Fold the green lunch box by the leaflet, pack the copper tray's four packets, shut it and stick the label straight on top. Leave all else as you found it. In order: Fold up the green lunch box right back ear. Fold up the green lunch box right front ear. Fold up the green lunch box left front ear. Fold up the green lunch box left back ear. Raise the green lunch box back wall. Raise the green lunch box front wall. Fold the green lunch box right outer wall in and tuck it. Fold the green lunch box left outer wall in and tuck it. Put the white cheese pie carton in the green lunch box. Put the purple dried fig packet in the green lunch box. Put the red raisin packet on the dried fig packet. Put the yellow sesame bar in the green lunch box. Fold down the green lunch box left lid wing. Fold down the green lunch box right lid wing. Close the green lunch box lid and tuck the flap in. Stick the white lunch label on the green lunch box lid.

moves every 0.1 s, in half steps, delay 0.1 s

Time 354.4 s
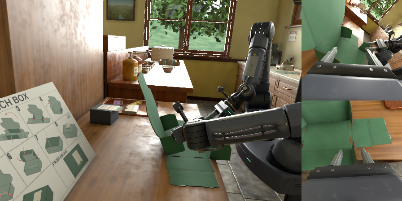C515 R568592496430571502503500600058e631484530 L535576446502527596588453511092e602533365

R501500503500500500460
hold
R500500500500500500460
R500500500500500500470
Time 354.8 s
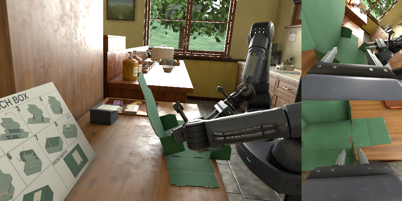C515 R568592497430571502503500600023e631484530 L535576446502527596588453511092e602533365

hold
hold
R499500504501500496500
R492498505500502481500
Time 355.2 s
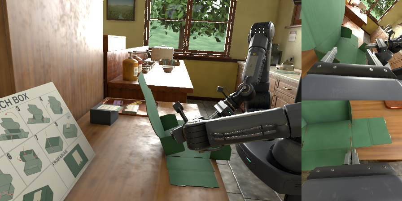C515 R567592496430571502503500600002e631484531 L535576446502527596588453511092e602533365

R485494505501502465500
R480494506500502457500
R480494506498502456500
R478496505498502456500
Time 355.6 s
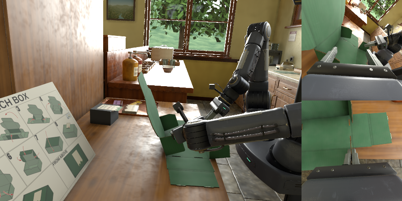C515 R564591497449586502503500600002e628485539 L535576446502527596588453511092e602533365

R478496505499502454500
R479500503499502454500
R479502503499502454500
R479504503498502456500
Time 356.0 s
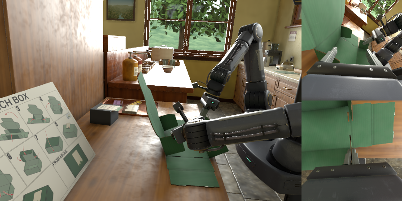C515 R559590497480598500502500600002e617488539 L535576446502528596588453512092e602532365

R479504503498502456500
R479506503499502454500
R480508501499500454500 L502516501501500496500
R480510501499500454500 L506524502500502514500
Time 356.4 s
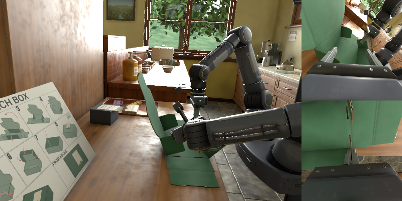C515 R555590497512599499503501600002e602494535 L535576446502528596588453512092e603533364

R482512502499500454500 L509532501500502536500
R482512502500502457500 L512538500501500546500
R484512502498500458500 L510538499503500547500
R490508501499500473500 L508538498502500542500
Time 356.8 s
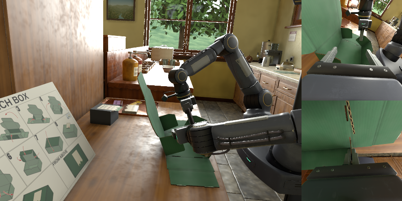C515 R551593497543590498503501600002e585505531 L537580447494526596598482511093e608538359

L504536498500500533500
L501530498499500516500
R502500501
hold
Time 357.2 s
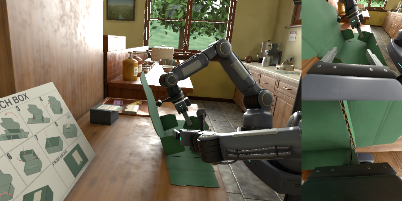C515 R550593497550586498503501600002e583508530 L538582447489523597599505510094e610543357

hold
R502500501500500500528
hold
hold
hold
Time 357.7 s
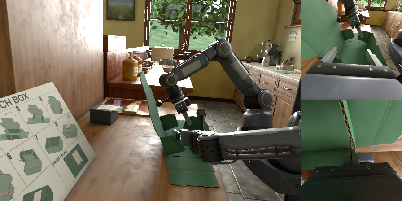C515 R550593497550586498503501600018e583508530 L538582447489523597599505510093e610543357

hold
hold
R499482502500500507500
R497452501500500522500 L499522497
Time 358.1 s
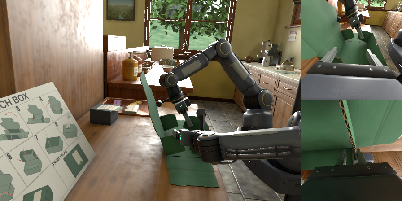C515 R550593497550587498503501600030e584507531 L538582447489523597599505510093e610543357

R498426503503500533532 L501524498501498496490
R498418511504500538500 L501526498
R500430533502500542500 L501528498498498496480
R502448566500500540500 L503528499
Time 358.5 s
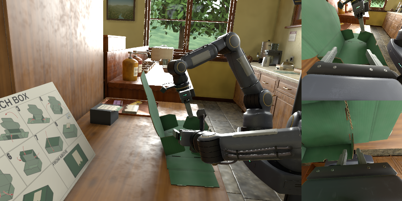C515 R549578499527596499503500600030e600494536 L538582447489522597599505510093e610543357

R498474587500500536500 L503530499498498496470
R491498599499500531500 L502528501
R482522593495500518500 L501524503501500498486
R474540588493500510500 L502522501
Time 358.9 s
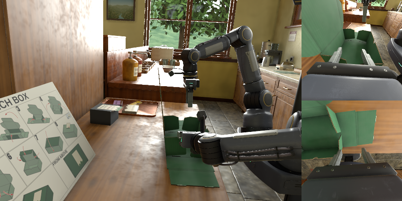C515 R548575517503600498503502600062e614490548 L538585447489524596599504511054e610544356

R470552579492500505500 L503520502500500500490
R470560569492500502500 L503522502
R478568552
R488576526 L503516502
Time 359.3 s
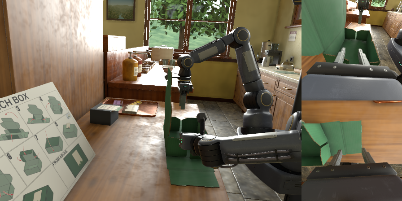C515 R541588534500600492503508600062e609493552 L538586447489523597599504510040e610545356

R497562505
R501530498
R501504498499500502500
hold
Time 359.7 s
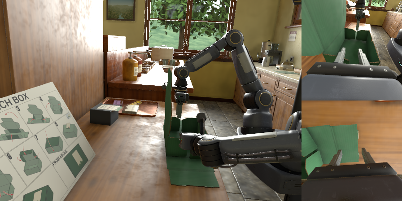C515 R541597534500600492503508600062e605495552 L538586447489523597599503510040e610544356

R502500501
R500510500
R496530495
R496540495
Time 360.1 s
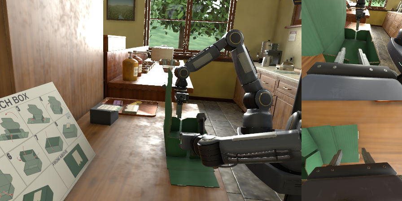C515 R541598534500600492503508600062e603496551 L538586447489524597599503510040e610544356

R499534497
R502520497
R501508491
R500504486
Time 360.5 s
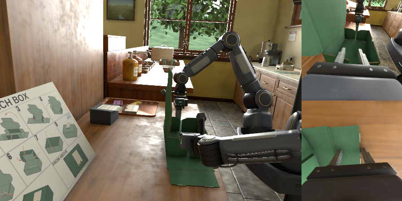C515 R540604533500600492503508600063e600497551 L538586447489524597599503510040e610544356

R500504481
R501504484497498501500
hold
R501496491
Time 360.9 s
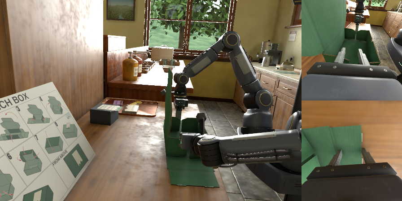C515 R540604532500600494503506600063e600497550 L538586447489524597599503510040e610545356

R500482488
R501466484
R500456478
R501452472493500500500
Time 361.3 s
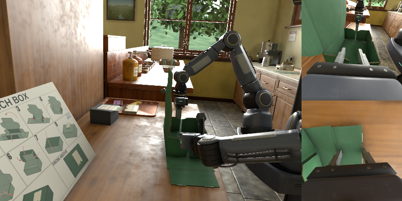C515 R540598531500600493503507600063e603495550 L539586447489524597599503510040e610544356

R501450469486500500500
R501462465476500501500
R500484464468500501500
R500500467471498500460
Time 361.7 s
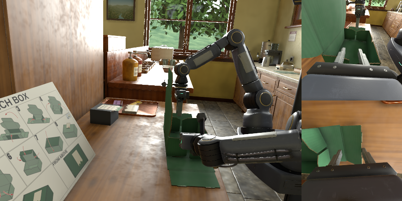C515 R540591527499599483503517599064e606494553 L539586447489524597599503510040e610545356

R501504477481498500460
R503504481490500501460
hold
R503502485496500499460
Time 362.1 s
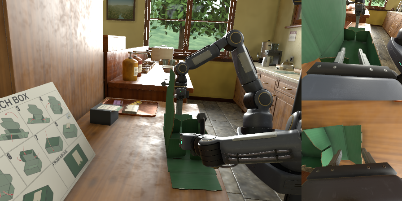C515 R540591525499597474503526597053e606495554 L539586447489524597599504511041e610545356

R502504487496500499460 L503514502501500498500
R503504485496500499469
hold
hold
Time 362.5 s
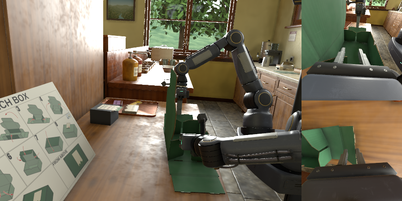C515 R540591525499597474503526597015e606495554 L538586447488524596599505511042e610545356

hold
hold
R501500498497500501500
hold
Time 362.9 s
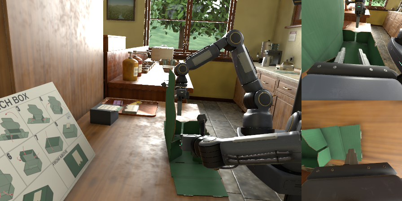C515 R540591523500596473503527596000e606495554 L539587447489524596599503511041e610545356

hold
hold
R502500501 L499506502
hold
R503500502
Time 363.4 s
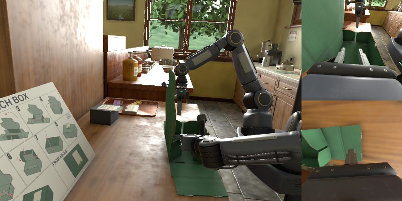C515 R540591523499596472502528596000e606495554 L539587447489524597599503511041e610545356

hold
R502500504
hold
hold
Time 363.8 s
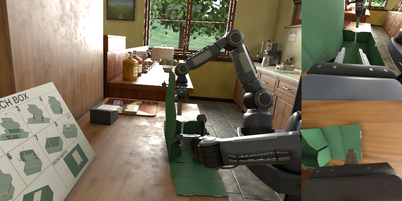C515 R540591523499596472503528596000e606495555 L539587447489524597599503511041e610545356

hold
R501502503512498500540 L502510501501500498500
R500502507522496500540 L502514501501500496500
R499502509527496499540 L500518500502498494500
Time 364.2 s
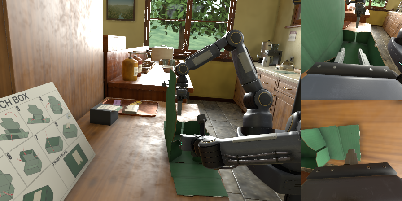C515 R540592524500598480501520598002e605495552 L539587447489524597599502511041e610545356

R499502509526496500540 L498520499502498494500
R499502504518498502540
R499500502506500502532
hold
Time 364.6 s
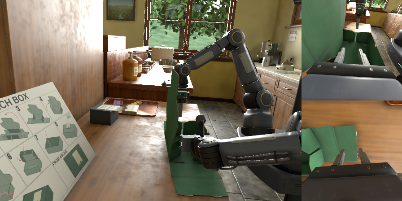C515 R540592525500600492500508600059e604494549 L539587447489523597599500511041e609545356

R500502500
R501518498
R502536497
R502542497
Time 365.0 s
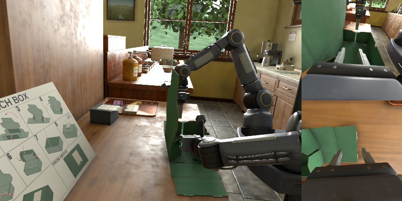C515 R540597524500600492500508600063e603495548 L539587447489523597599500511041e609545356

R501540496
R501532496
R501524496
R500512493
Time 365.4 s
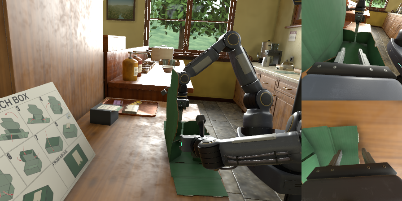C515 R540604523500600492500508600063e599497547 L539587447489523597599500511041e609545356

R499504490
R502498487
R502500487
R501500491
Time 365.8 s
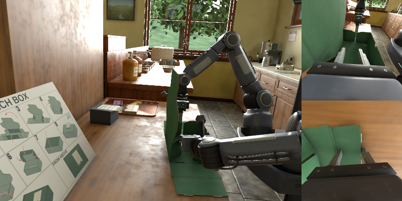C515 R540604521500600492500508600063e598497546 L539587447489523597599500511041e609545356

R499498497
R501488496
R500476493
R501470491
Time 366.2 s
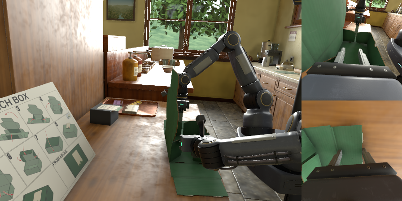C515 R540601521500600492500508600063e599496546 L539587447489523597599500511041e609545356

R499472490
R500482493
hold
hold
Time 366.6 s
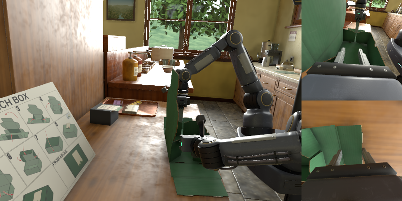C515 R540598520500600492500508600063e601495546 L539587447489523597599500511041e609545356

hold
R501488491
R501478484498500499500
R501472477488500500500
R501474472481500500500
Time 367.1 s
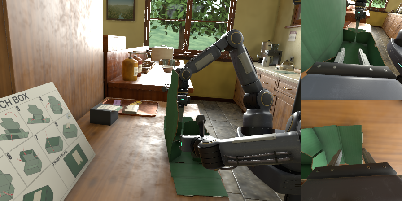C515 R540595518500600492500508600064e602495546 L539587447489523597599500511041e609545356

R501482472474498500500
R501492472469498499460
R501498484478500500460
R501500491490500501460
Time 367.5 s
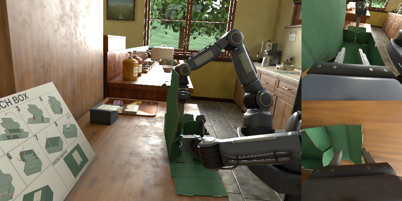C515 R540592514501597475499525597063e603495551 L539587447489523597599500511041e609545356

R501500496
R501500498498500499460
R501500498498500499465
hold
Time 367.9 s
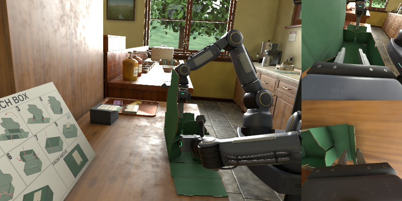C515 R540591513500596473499527596013e603495551 L539587447489523597599500511041e609545356

hold
hold
hold
R500480488507500500500
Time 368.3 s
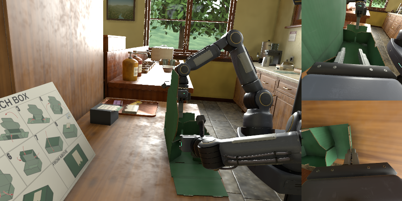C515 R540591513501596472499528596002e603495551 L539587447489523597599500511041e609545356

R500454478514500500500
R500440467516500501500
R500444460512500500500 L500520500
R499450450512500500500
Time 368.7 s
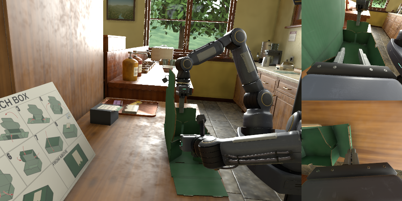C515 R540581509500599486499514599002e606493545 L539587447488524596599500512043e610545356

R500456441509500501500
R503466437512500500500
R501474443506500502538
R500492486483498501500
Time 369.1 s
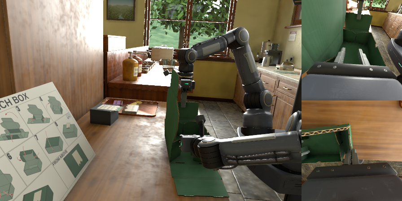C515 R540572498500600497500503600002e605492537 L539588447489524597599500511041e609545356

R500504536461498501500
R500498569455500499500
R499480583461500501487
R500484584476500501500
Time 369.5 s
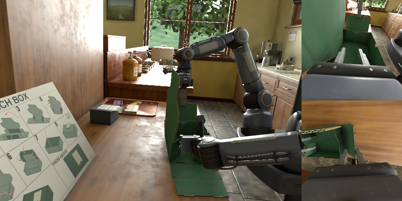C515 R540571509500596471499529596040e610492551 L539588447489524597599500511041e609545356

R500498591
R500522591506500499500
R500544588514500500500
R501568558
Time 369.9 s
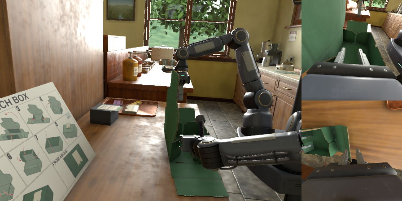C515 R539575528500596471499529596010e612493556 L539588447489524597599500511041e609545356

R502586530503500499500
R502592508496500499500
R503586499493500500500
R502554497
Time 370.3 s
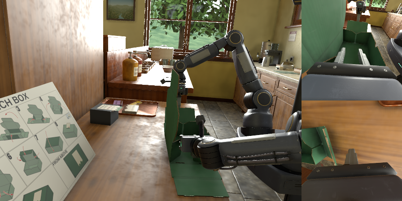C515 R540595532501595469499531595000e605496558 L539588447489524597599500511041e609545356

hold
hold
R502498501
R501502496496500499500
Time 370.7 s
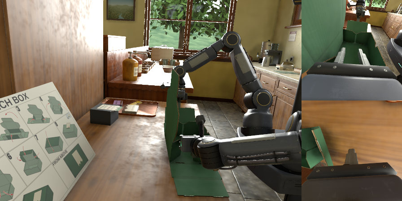C515 R540596532501595469499531595000e604497558 L539588447489524597599500511041e609545356

R500516467477500499500
R500530438460500500500
R501532429454500501500
R501524429461500501500
